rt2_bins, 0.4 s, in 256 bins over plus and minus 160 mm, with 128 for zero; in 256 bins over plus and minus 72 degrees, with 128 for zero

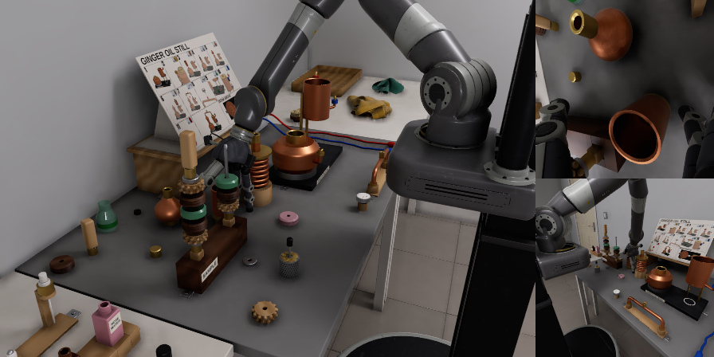R 602 107 855, 22 45 -86, -16 -86 -49, 152, tips 0 -93 176, 30 124 158, 0 90 178, -30 125 157. Base. Camera 17 1076 1477, 36 -82 -44, -91 -41 0

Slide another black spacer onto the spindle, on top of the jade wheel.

0 110 132 128 130 133 136 0 128 128 128 128 128 128 128 128 128 128 128 128 128 128 128
